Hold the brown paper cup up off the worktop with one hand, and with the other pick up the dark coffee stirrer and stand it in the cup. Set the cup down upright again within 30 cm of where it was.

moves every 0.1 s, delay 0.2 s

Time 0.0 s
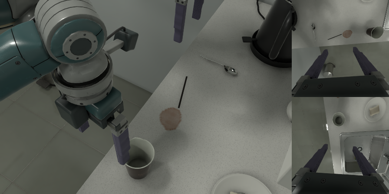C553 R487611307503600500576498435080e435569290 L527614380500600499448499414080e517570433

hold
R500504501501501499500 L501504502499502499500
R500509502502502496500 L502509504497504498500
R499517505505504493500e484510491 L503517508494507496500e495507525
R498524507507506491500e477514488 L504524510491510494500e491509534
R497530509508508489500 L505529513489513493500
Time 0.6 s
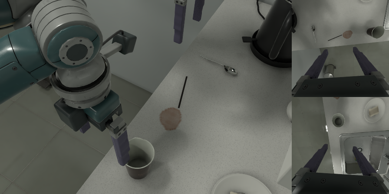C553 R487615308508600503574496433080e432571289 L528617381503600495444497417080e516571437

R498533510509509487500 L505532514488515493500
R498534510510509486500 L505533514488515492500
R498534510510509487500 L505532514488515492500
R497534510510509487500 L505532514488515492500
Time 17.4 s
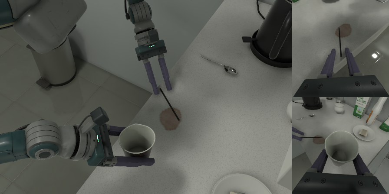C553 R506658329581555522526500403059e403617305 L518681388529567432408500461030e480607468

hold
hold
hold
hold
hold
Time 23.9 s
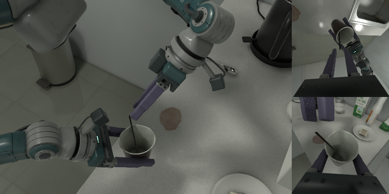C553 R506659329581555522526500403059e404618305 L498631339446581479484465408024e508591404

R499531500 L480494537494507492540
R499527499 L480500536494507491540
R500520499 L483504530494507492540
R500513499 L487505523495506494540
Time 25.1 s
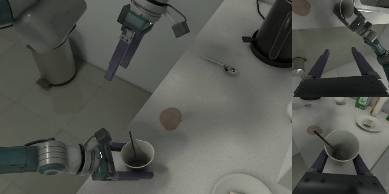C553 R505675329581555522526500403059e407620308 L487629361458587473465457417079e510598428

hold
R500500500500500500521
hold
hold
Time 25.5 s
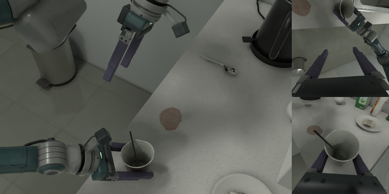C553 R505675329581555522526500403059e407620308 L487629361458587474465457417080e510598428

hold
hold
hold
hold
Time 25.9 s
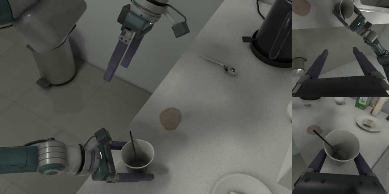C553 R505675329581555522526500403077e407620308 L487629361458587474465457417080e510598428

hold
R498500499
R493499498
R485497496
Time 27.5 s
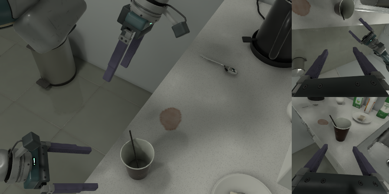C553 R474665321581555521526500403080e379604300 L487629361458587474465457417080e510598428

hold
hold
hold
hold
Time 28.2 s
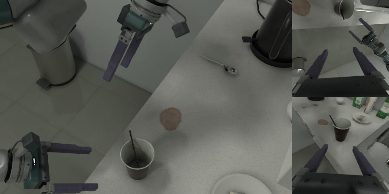C553 R474665321581555522526500403080e379604300 L487629361458587474465457417080e510598428

done
